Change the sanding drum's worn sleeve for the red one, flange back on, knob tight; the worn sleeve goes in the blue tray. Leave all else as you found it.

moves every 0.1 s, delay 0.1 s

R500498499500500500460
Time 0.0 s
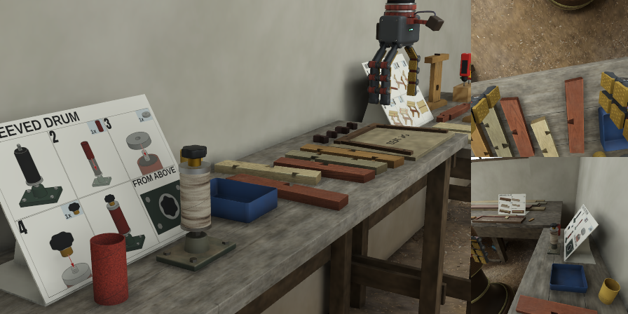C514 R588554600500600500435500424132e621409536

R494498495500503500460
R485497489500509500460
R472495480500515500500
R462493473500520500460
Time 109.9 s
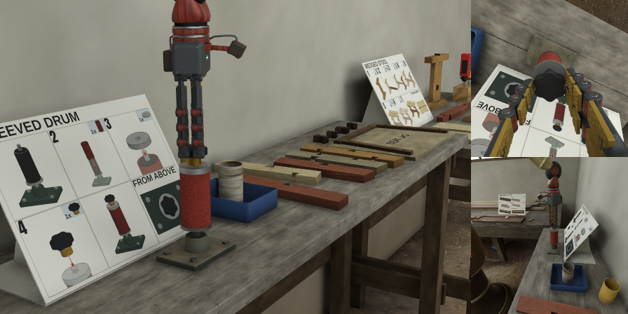C514 R483560533500600500479500402045e567431509

R501498500500558500500
R500498500500558500500
R500498500500558500500
R500498500500558500500
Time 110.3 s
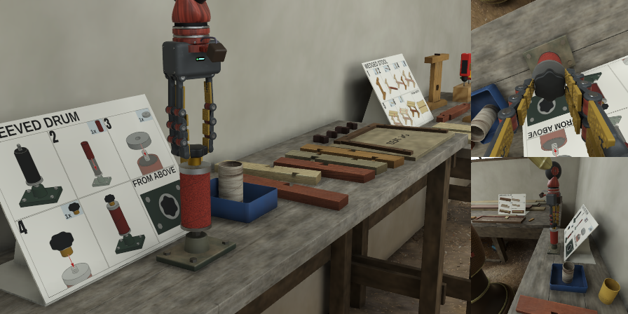C514 R483560533500600500415500448045e567431509

R500498500500558500500
R501498500500558500500
R501498500500558500500
R501498500500558500500
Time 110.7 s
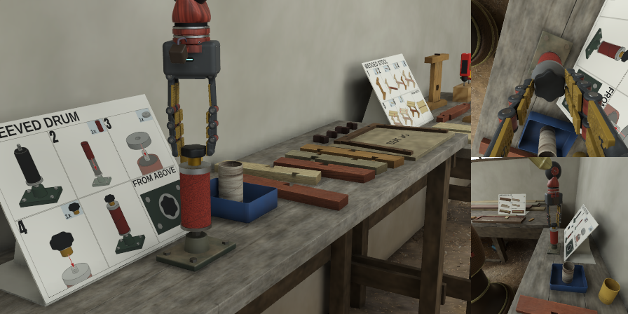C514 R483560532500600500403500525045e567431509

R501498500500557500500
R501498500500557500500
R501498500500558500500
R501498500500554500500
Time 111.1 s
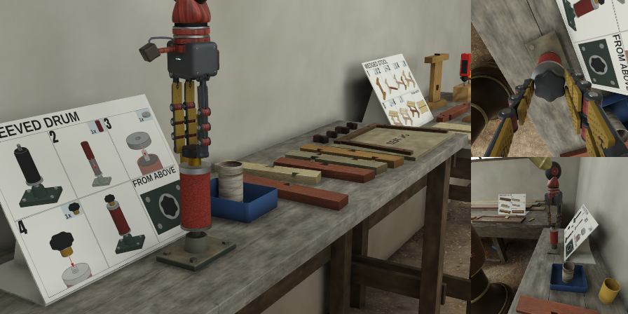C514 R483561532500600500451500587045e567431509

R501498500500536500500
hold
hold
hold
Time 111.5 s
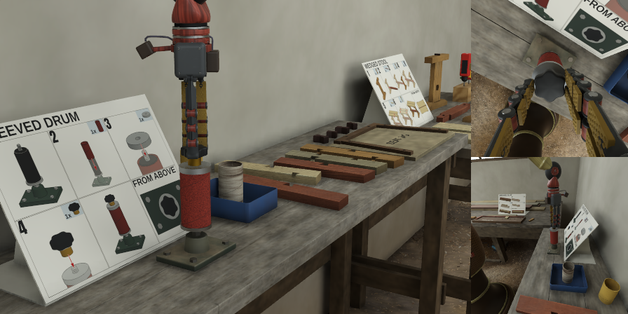C514 R483561532500600500501500600045e567431509

R501498500500500500512
hold
hold
hold
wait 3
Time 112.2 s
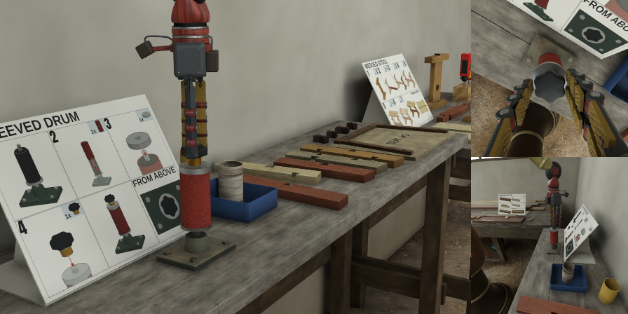C514 R483561532500600500501500600051e567431509

hold
R502498501500488500500
R502498501500466500500
R502498500500449500500
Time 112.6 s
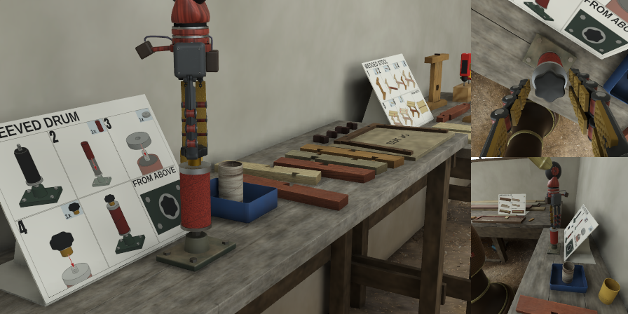C514 R483561532500600500496500600057e567431509

R502498500500443500500
R502498500500443500500
R502498500500442500500
R502498500499442500500
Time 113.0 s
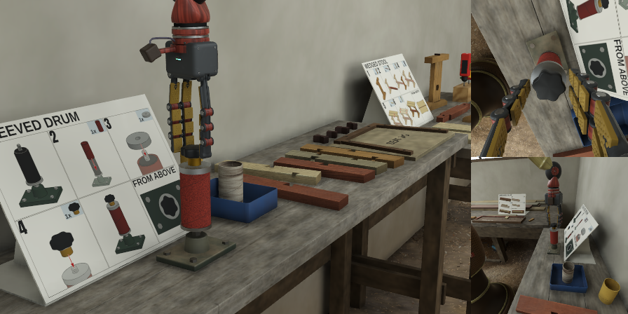C514 R483561533500600500429500571057e567431509

R501498500500442500500
R501498500500443500500
R501498500500442500500
R502498500500442500500
